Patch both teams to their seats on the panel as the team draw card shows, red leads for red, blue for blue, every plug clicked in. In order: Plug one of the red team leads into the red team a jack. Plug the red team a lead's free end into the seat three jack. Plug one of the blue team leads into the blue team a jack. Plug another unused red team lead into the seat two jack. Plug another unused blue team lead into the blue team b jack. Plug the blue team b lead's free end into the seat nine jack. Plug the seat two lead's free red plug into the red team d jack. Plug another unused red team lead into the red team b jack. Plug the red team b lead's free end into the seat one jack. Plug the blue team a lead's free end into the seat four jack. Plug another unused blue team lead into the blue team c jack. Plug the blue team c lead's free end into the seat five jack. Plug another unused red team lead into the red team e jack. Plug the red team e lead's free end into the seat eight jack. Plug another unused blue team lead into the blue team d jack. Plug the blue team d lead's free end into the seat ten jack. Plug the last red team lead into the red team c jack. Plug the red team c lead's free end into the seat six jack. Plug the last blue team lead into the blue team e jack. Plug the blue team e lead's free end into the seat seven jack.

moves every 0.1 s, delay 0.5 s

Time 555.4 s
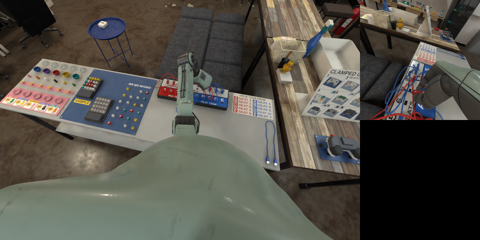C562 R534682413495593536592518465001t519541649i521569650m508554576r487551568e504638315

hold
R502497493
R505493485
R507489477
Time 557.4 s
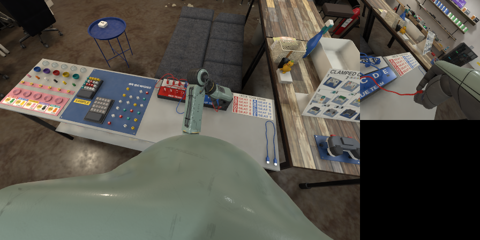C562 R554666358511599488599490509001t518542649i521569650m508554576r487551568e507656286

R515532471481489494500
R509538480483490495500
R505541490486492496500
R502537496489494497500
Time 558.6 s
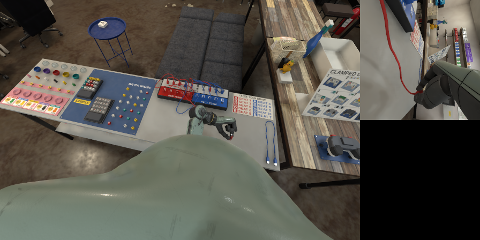C562 R570694327545567440583495556001t518542649i521569650m508554576r487551568e503663258

hold
hold
hold
hold
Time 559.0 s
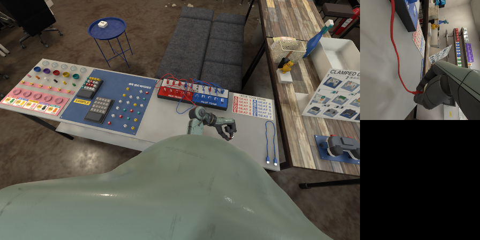C562 R570696327545567441583495556002t518541649i521569651m508554576r487551568e503663257

hold
hold
hold
hold
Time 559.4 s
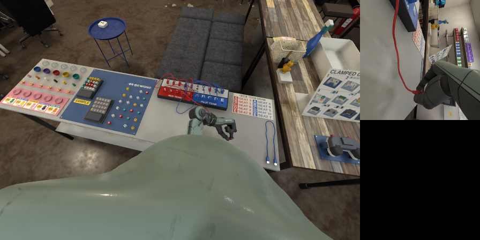C562 R570696327544567441583495556002t518541649i521570651m508554577r487551569e503663257

hold
hold
hold
hold
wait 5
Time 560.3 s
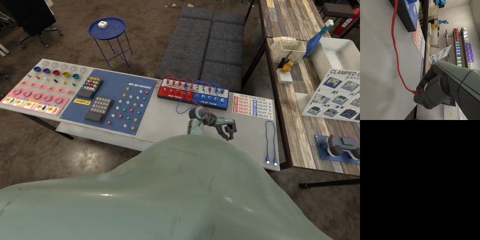C562 R570696327544567441583495556002t518541649i521570651m508554577r487551569e503663257

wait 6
Rt500508498m500499501
hold
R501503499t500507498r500499501
R502509498m500500501
R502513497i501493498r500499502
R502514496t501506499m500500502
R503513496r500500502
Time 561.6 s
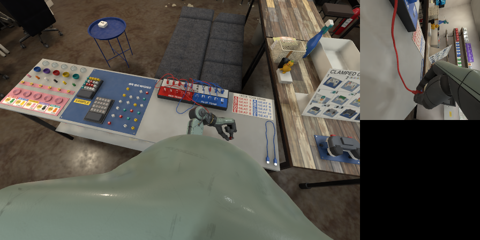C562 R570696327544567441583495556002t518541649i521570651m508553577r487551569e503663257

R503511496m500500502
R503510495
R502508496t502507498i501494498
R502507496
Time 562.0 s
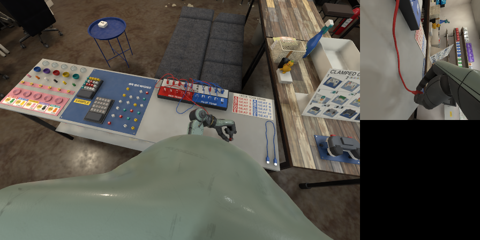C562 R571701325544567441583495556002t517541649i521569651m509553579r487550570e503663256

R502507497
R502506497
R502504498
R501502498
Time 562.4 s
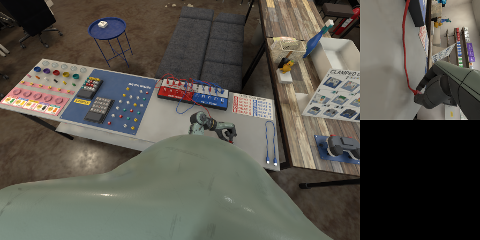C562 R572705324544567441583495556002t517540649i521569651m509553580r487550572e503664255

hold
hold
hold
hold
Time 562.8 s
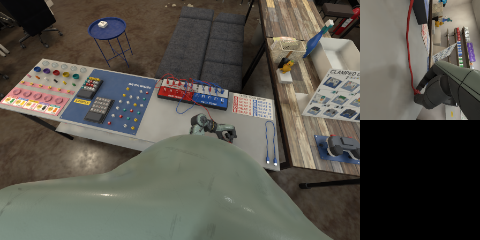C562 R573708322544567441583495556002t517540649i522569651m509553581r487550572e503664254

Rt501503499i501497499
Rt499500500i500499500
Rt500499500i500501500
hold
Rt501499500i500501500
Ri500501500
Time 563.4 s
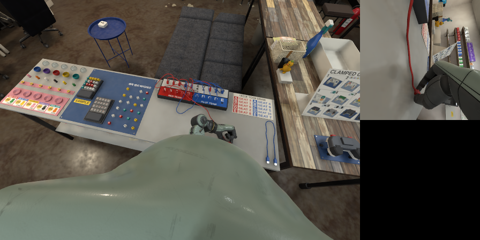C562 R573708322545567441583495556002t517540649i522569651m509553581r487550572e503664253

Rt500495500i499505500
Rt501497499i499506499m500500503r500499504
Rt501498500i499504500m499501504r500499506
Rt502501500i500501500m499501504r500499506
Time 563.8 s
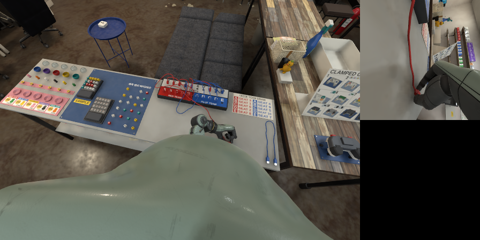C562 R573708322544567441583495556004t517539649i522571651m509553581r487550572e503664253

Rm500500503r500499504
Rm500500503
Rt501501500r500499502
Rm500500502r500500501
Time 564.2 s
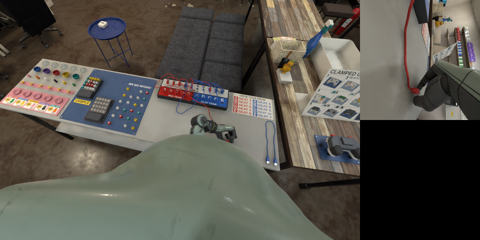C562 R573708322544567441583495556010t518535649i521575650m509553582r487550574e503664253

Rt501501500m500500502
hold
Rm500499502
R499494501t501499500i500502500
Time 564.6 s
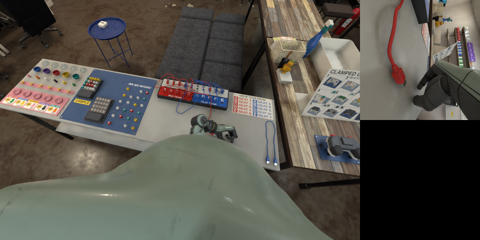C562 R573708322544567441583495556009t519536649i521576651m508553586r487548579e503664253

R496482503502499502500t501498500
R492469504506498505500t500498500
R490459505509498508500
R483459509511497511500
R474469515513497513500
R470485518513497513500
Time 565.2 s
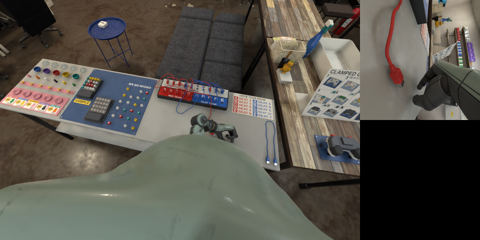C562 R573706322544568441583495556009t520537649i521576650m508553590r487548580e503664253

R471503517510498511500
R476514513507499508500
R484518509505499504500
R491515506
